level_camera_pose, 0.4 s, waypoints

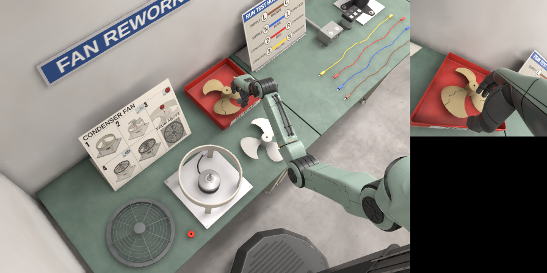R 220 1308 884, 0 100 1, -37 -1 93, 63, tips 19 15 148, 27 97 150, 5 97 150, -16 97 146. Base. Camera 1406, 4 89 46, 100 -5 0
R555827471500600501463499593063t500500500i500500500m500500500r500500500 B500500500

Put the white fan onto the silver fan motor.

R577828438500600500467500594064t500501500
